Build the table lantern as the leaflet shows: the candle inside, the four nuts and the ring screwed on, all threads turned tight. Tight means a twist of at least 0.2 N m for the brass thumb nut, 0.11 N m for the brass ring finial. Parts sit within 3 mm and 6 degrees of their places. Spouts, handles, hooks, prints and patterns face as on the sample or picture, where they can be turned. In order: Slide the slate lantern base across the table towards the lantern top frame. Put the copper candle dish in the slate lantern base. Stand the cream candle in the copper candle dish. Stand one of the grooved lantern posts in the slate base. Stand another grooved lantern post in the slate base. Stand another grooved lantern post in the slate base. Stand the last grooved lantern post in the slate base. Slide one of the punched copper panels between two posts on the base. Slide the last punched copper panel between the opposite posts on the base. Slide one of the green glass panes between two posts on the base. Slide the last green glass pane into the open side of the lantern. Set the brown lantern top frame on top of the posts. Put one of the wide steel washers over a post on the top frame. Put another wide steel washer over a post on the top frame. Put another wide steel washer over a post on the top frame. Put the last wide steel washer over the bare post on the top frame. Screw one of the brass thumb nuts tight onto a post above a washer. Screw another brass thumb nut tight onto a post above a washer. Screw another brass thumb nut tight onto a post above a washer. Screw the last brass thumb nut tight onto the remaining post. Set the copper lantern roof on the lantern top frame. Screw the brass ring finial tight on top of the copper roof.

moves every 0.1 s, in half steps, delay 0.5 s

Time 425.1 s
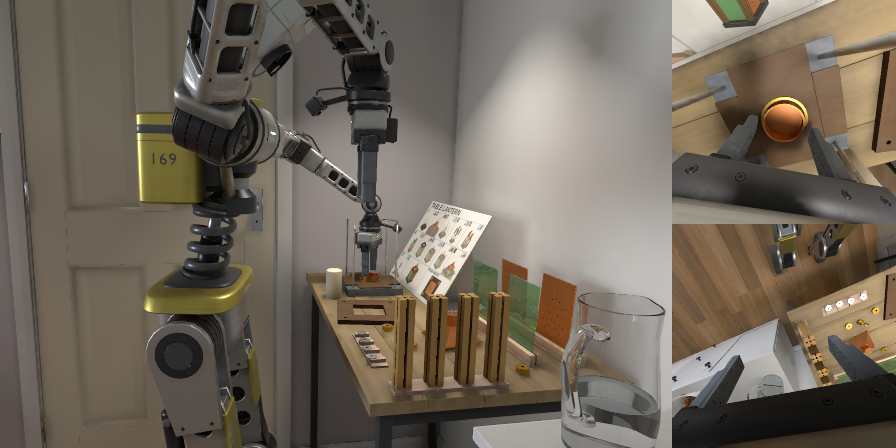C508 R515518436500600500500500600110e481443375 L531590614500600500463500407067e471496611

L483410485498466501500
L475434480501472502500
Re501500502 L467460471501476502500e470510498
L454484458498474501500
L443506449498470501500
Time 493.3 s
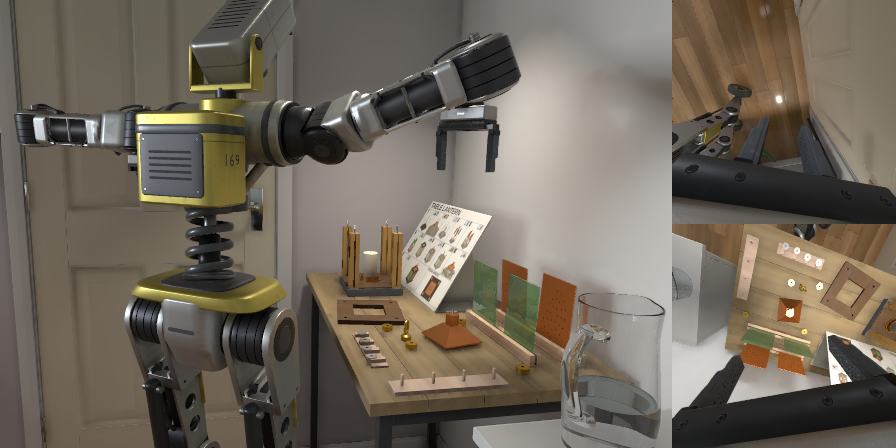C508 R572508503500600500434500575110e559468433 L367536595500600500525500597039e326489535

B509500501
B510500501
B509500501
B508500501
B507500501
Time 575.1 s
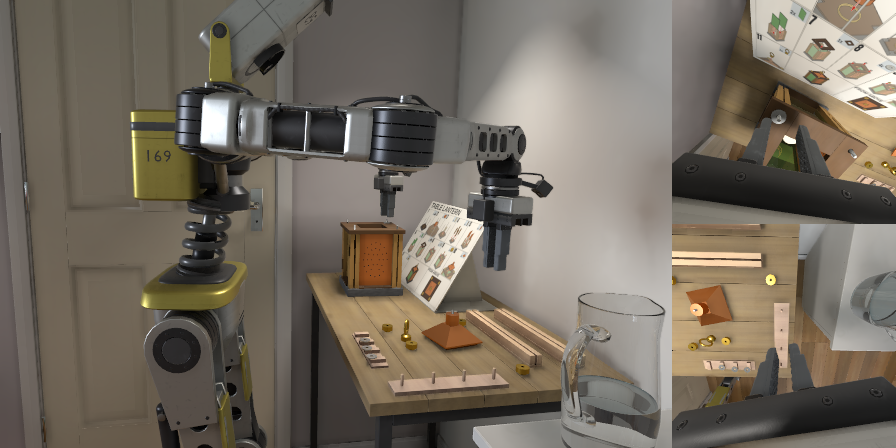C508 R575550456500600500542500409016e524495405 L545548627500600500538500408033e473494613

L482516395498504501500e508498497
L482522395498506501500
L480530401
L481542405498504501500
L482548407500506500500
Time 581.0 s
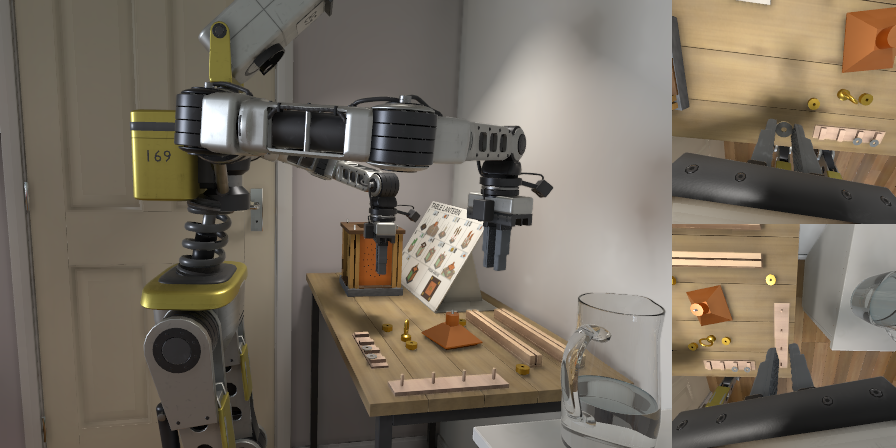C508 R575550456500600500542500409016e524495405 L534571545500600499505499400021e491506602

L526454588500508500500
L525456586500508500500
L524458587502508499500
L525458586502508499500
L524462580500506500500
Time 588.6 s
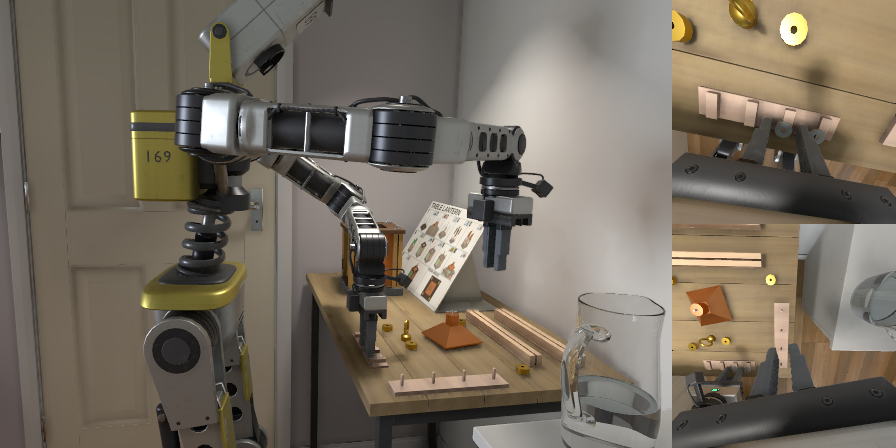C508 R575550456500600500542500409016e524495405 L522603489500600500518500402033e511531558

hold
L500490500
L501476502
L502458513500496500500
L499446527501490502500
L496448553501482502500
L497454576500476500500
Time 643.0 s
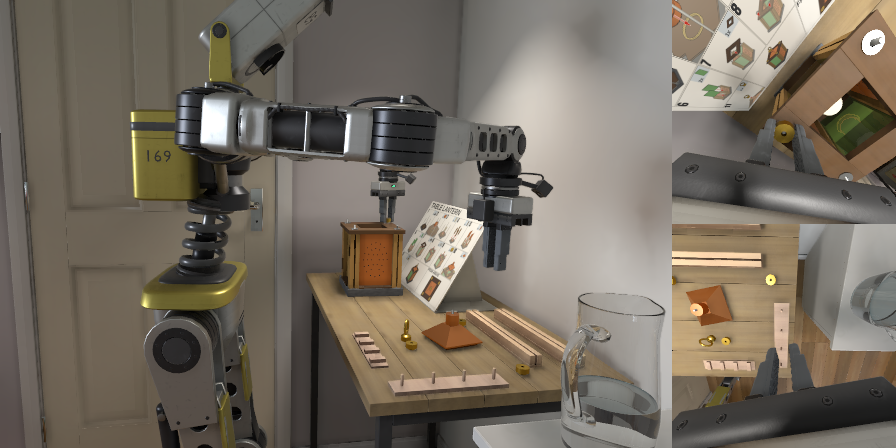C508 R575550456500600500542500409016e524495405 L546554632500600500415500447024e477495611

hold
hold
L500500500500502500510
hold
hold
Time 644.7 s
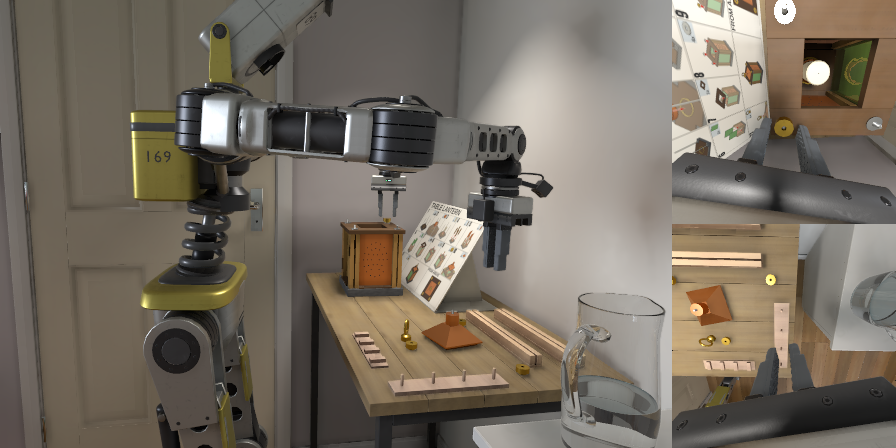C508 R575550456500600500542500409016e524495405 L546547630500600500400500508034e476493612

L500506397498472501500
L502514396498472501500
L500522397500472500500
L500532402499472498500
L500538405497472499503
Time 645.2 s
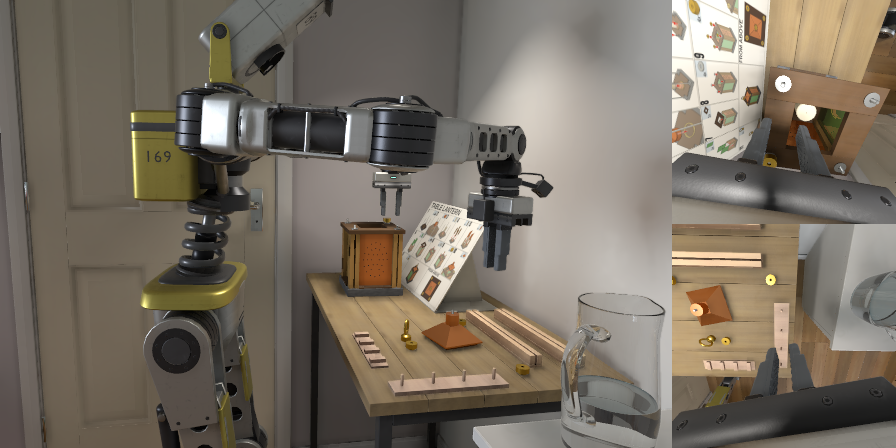C508 R575550456500600500542500409016e524495405 L546547606500600501401500486034e474493612

L501542406498472501500e539512479
L501544406500474500500
L500542405500474500500
L500544405500472500500
L501542406500472500500
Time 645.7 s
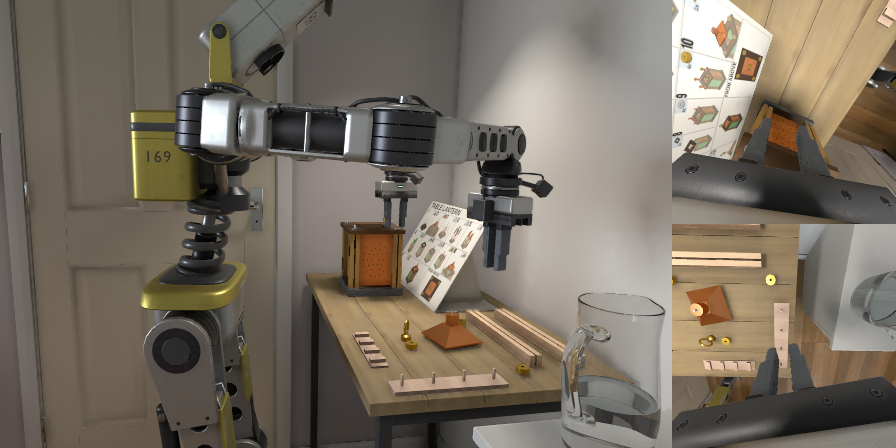C508 R575550456500600500542500409016e524495405 L546554578500600500408500460037e481496609

L501542406500472500500
L501542406499472498500
L501544406499472498500
L501544406500472500500e547528441
L501542406500474500500
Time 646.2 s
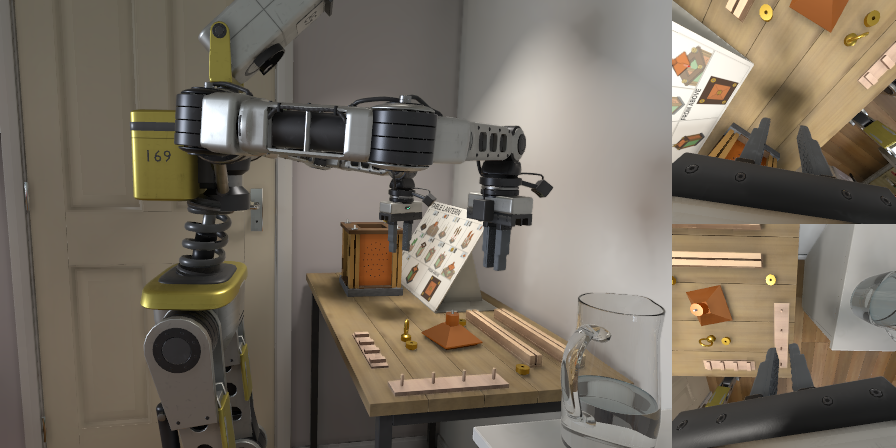C508 R575550456500600500542500409016e524495405 L546566552500600501421500438037e494503601

L500542405500474500500
L498542406500472500500
L499540407499472498500
L501542413499474498500
L502546430499478498500
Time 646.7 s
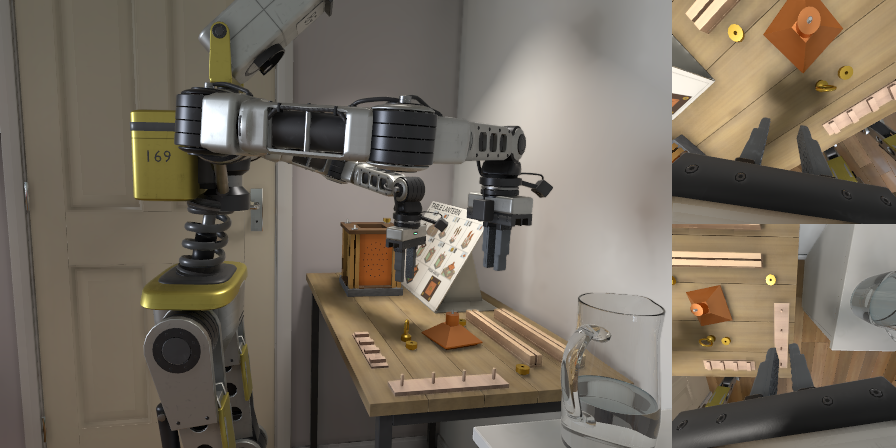C508 R575550456500600500542500409016e524495405 L547578525500600501440500420037e508511585

L501546450500482500500
L499538472500488500500
L501528490
L499516498
L500504500
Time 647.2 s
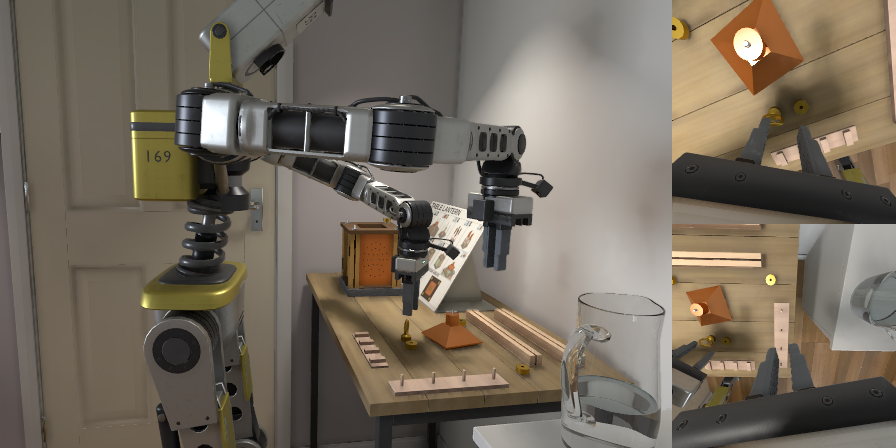C508 R575550456500600500542500409016e524495405 L547589503500600500460500408037e514519568

hold
hold
hold
L502506499
L502516499
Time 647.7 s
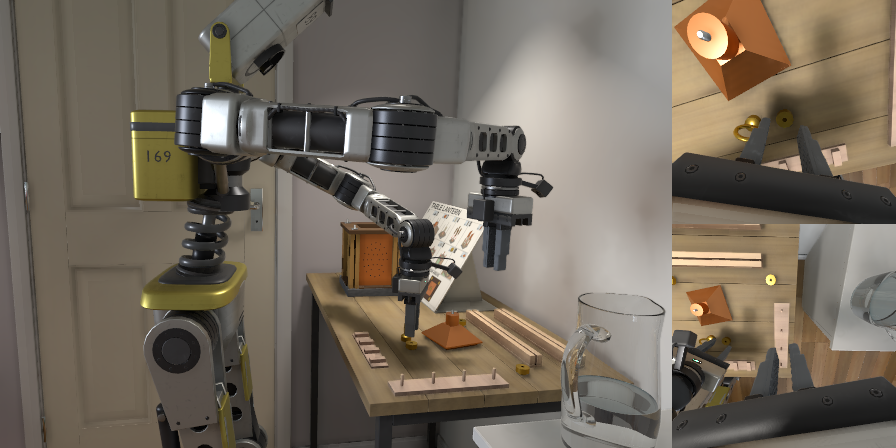C508 R575550456500600500542500409016e524495405 L547597498500600501467500406037e514524559

L499530498
L500538500
L500532500
L500520500
L500510500
hold
L500500500
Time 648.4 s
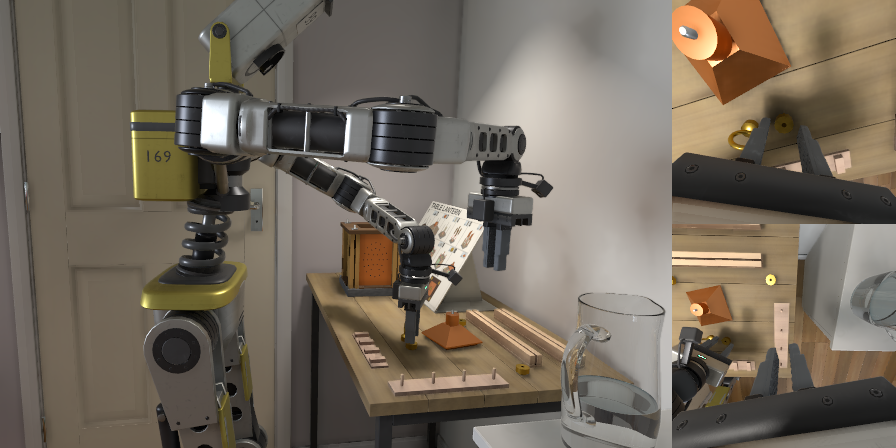C508 R575550456500600500542500409016e524495405 L547602497500600500467500406037e514527558

hold
L500500500500500500476
hold
hold
hold
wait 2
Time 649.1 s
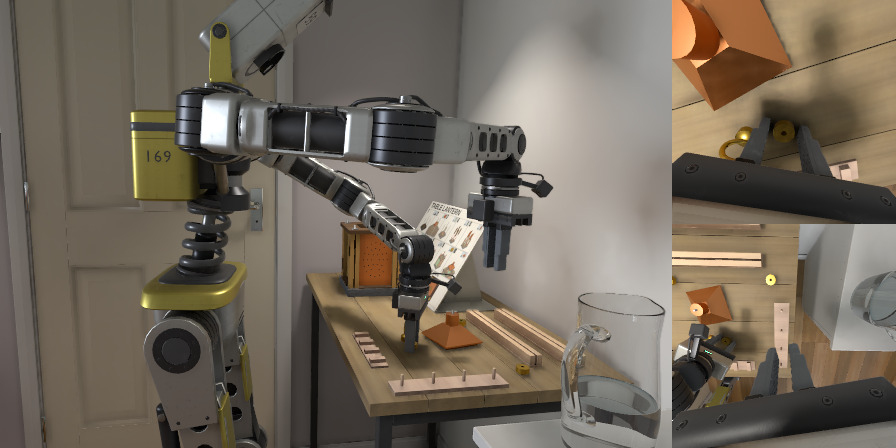C508 R575550456500600500542500409016e524495405 L547605497500600500467500406037e513528557

L500488500
L501472502500498500500
L503448508500494500500
L501428521500486500500
L505424544500476500500
L508434567498468501500
L508446581498462501500
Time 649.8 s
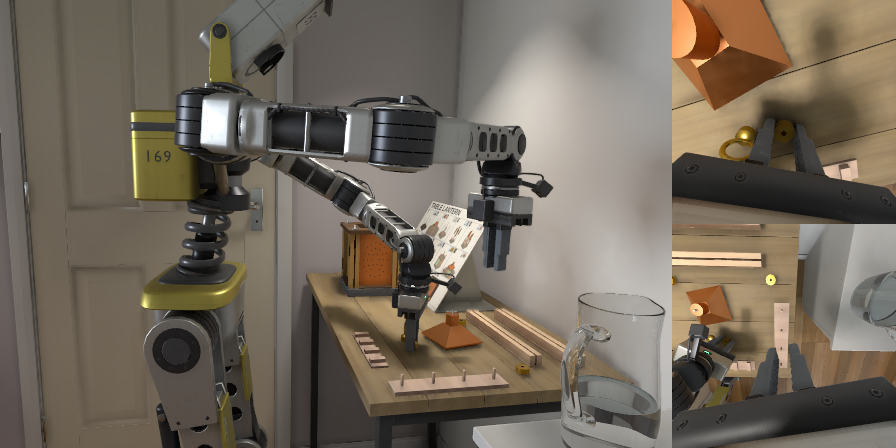C508 R575550456500600500542500409016e524495405 L547604497500600501467500406025e513528557

L504454590501462502500
L501458593501464502500
L497460595500464500500
L493458595502462499500
L489458593501462502500
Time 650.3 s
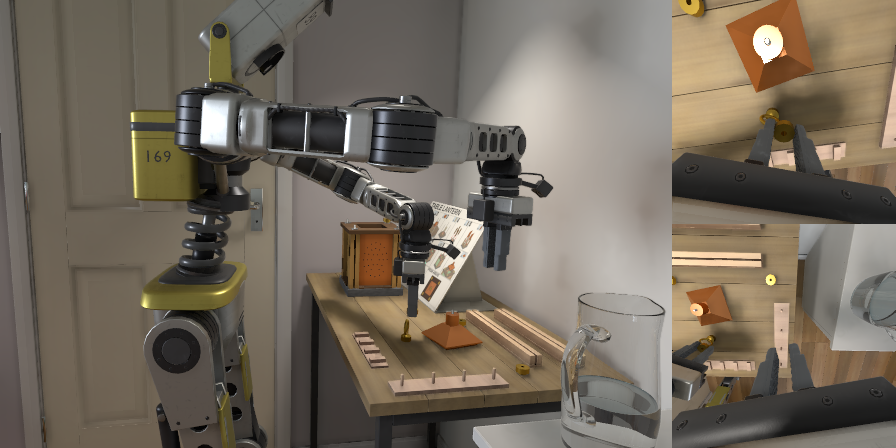C508 R575550456500600500542500409016e524495405 L548587507500600500484500401025e513520569

L485458591501464502500
L480458590500464500500
L475458590500462500500
L470458589501462502500e437462550
L466456587501464502500
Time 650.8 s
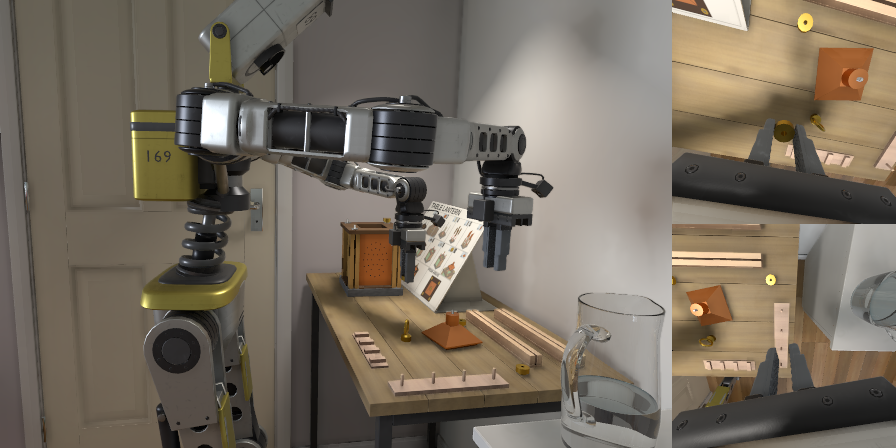C508 R575550456500600500542500409016e524495405 L548575533501600500521500402025e503513589

L462458584500464500500
L458458585500462500500
L454458583501462502500
L451458579501464502500
L449460576500464500500
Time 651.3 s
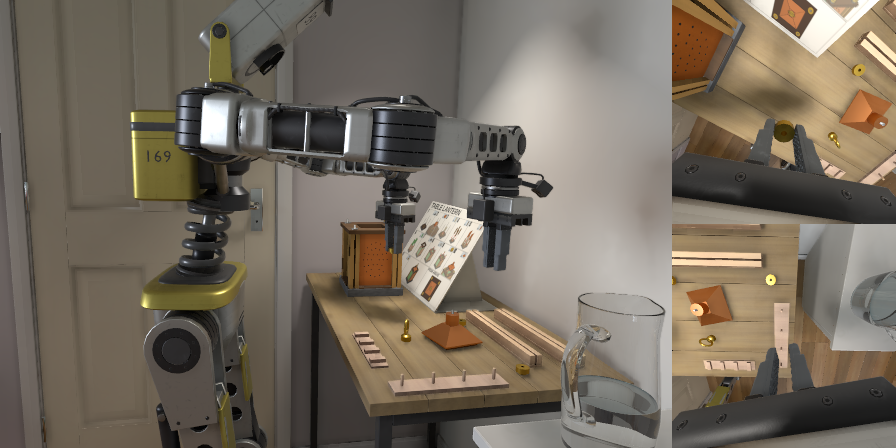C508 R575550456500600500542500409016e524495405 L541563558500600500554500416025e487504605

L448462570500466500500
L451468561501470502500
L466478543501480502500
L480486525500488500500
L492494513500494500500
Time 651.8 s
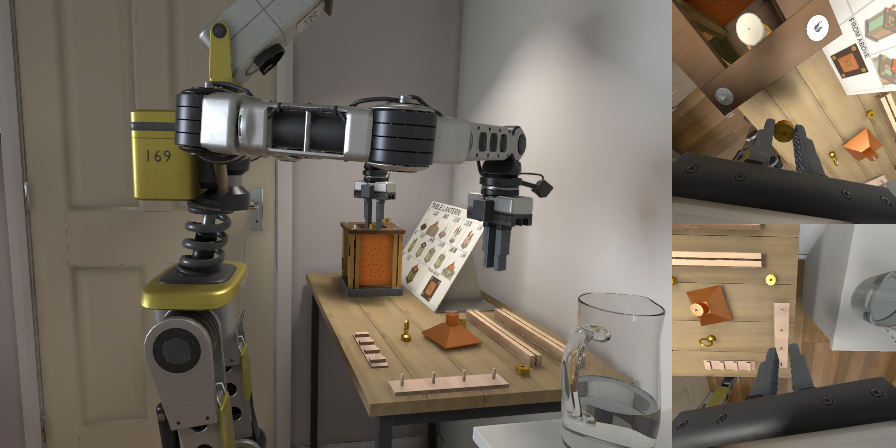C508 R575550456500600500542500409016e524495405 L528550583500600500582500443025e460493616

hold
hold
hold
L501510497
L501522497
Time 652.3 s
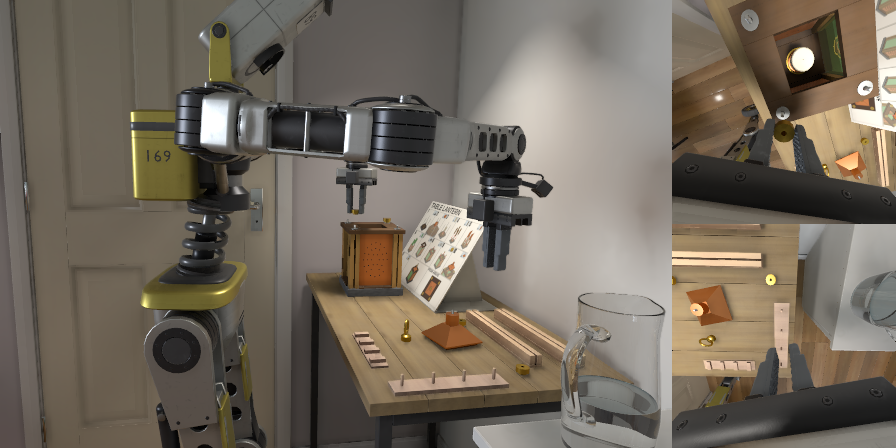C508 R575550456500600500542500409016e524495405 L518543596500600500592500462025e448488616

L502532499
L503534501
L500528500
L498520501
L500514500
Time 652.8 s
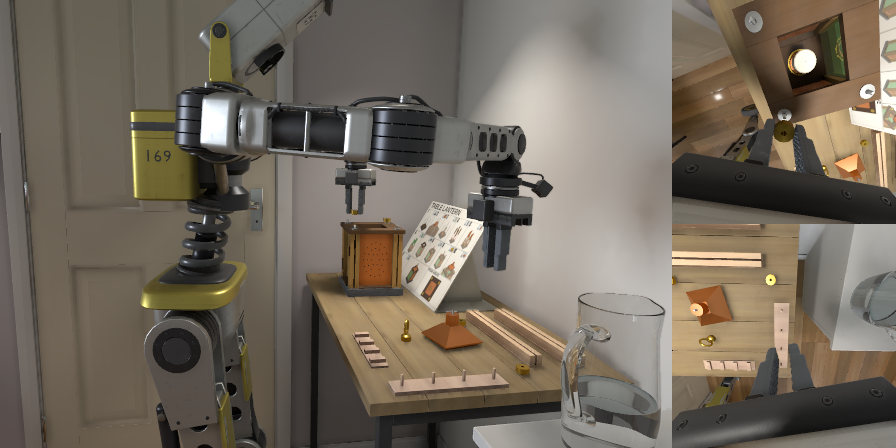C508 R575550456500600500542500409016e524495405 L518545596500600500592500462025e449488616

L500512500
L500508500
hold
hold
L500502500500542500500
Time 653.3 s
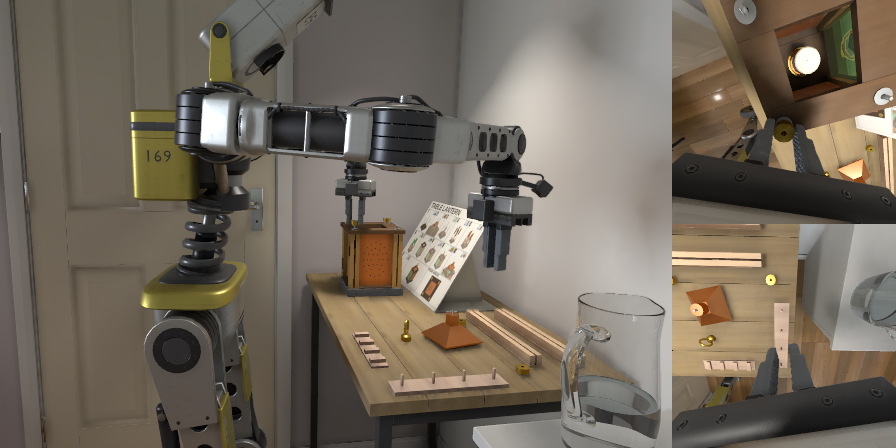C508 R575550456500600500542500409016e524495405 L518552596500600500592500462025e449489616

L500502500500584500500
L500502500500598500500
L500502500500600500500
L500502500500602500500
L500502500500602500500
L500502500500602500500
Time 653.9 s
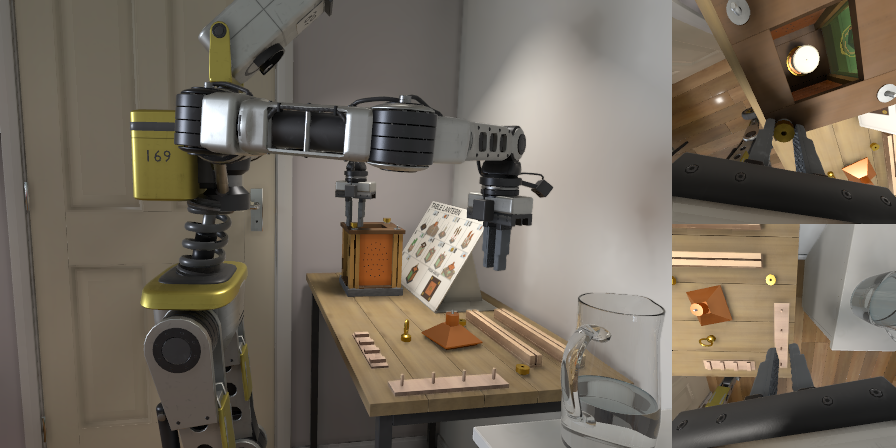C508 R575550456500600500542500409016e524495405 L518553596500600500582500443025e449489616

L500502500500602500500
L500502500500602500500
L500502500500602500500
L500502500500600500500
L500502500500600500500
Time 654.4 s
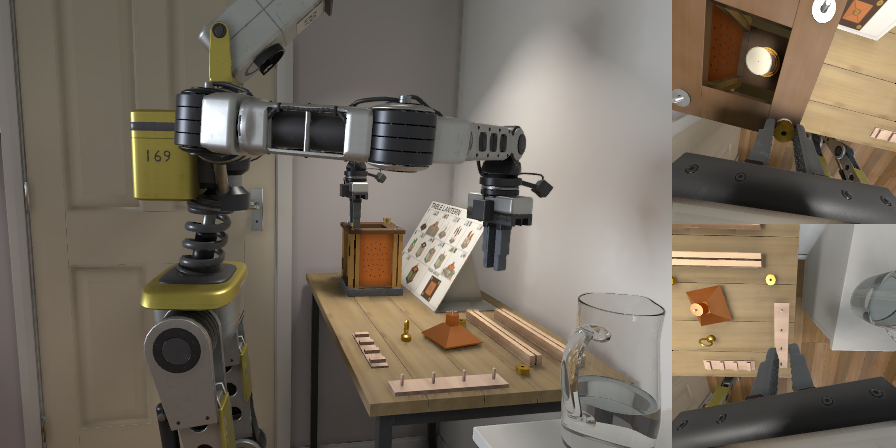C508 R575550456500600500542500409016e524495405 L518553596500600500511500401025e449489616

L500502500500602500500
L500502500500602500500
L500502500500602500500
L500502500500600500500
L500502500500600500500
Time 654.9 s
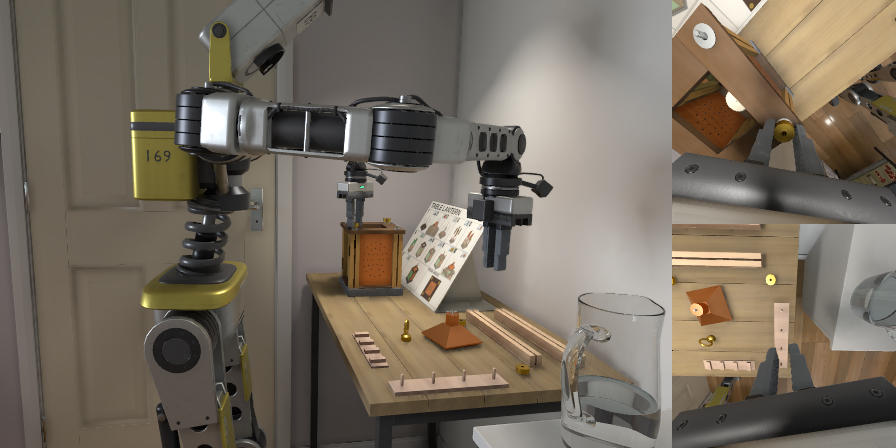C508 R575550456500600500542500409016e524495405 L518553596500600500419500441025e449489616

L500502500500602500500
L500502500500602500500
L500502500500602500500
L500502500500602500500
L502502499500594500500
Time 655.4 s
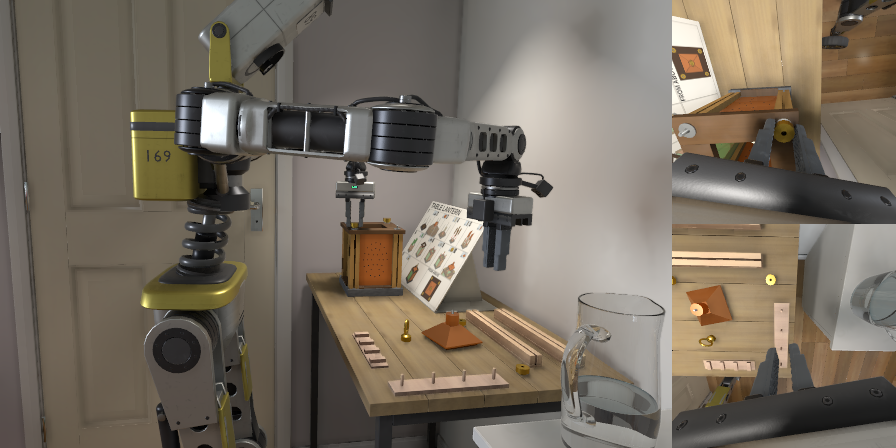C508 R575550456500600500542500409016e524495405 L518553596500600500405500532025e449489616

L502502499500558500500
hold
L500502500500504500500
hold
hold
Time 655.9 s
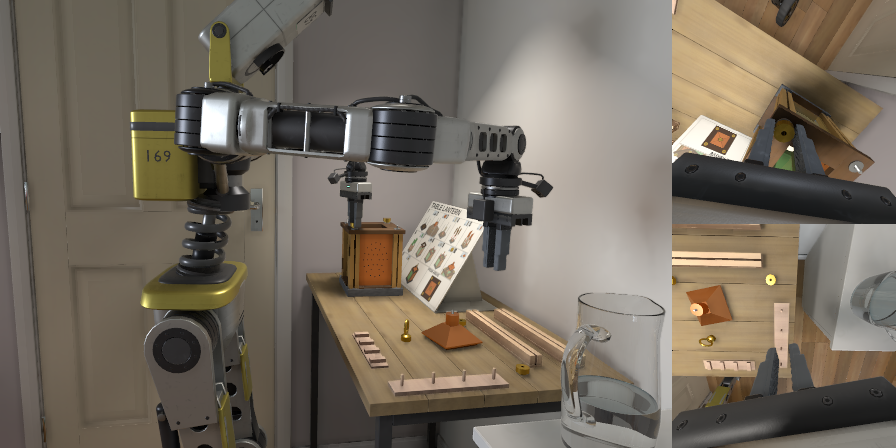C508 R575550456500600500542500409016e524495405 L518553596500600500464500593025e449488616

L502502499500500500510
L502502499500500500506
hold
hold
L500500500500494500500
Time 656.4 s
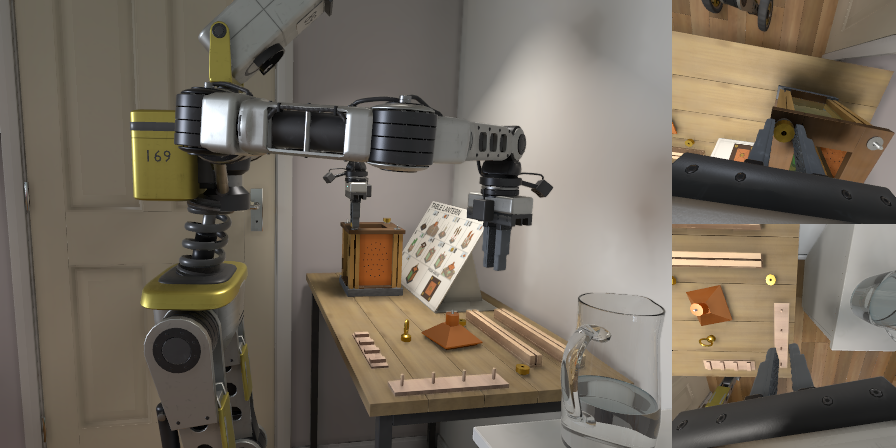C508 R575550456500600500542500409016e524495405 L518553596500600500488500599025e449488616

L500500500500456500500
L500500500500414500500
L500498500500396500500
L500500500500392500500
L498500501500392500500
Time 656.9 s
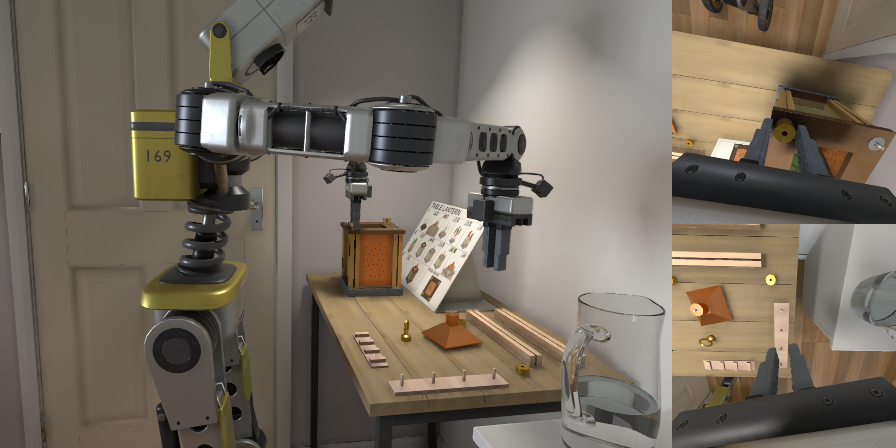C508 R575550456500600500542500409016e524495405 L518554596500600500488500599031e450489616

L500500500500392500500
L500500500500392500500
L500500500500394500500
L500500500500394500500
L500500500500392500500
